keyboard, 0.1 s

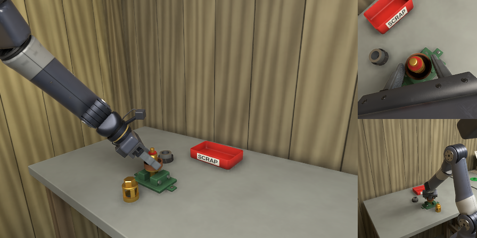R -88 301 624, 63 75 21, 33 -1 -94, 62. Base. Camera 374, -1 27 96, 100 3 0

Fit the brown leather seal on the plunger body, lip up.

> s1 z6
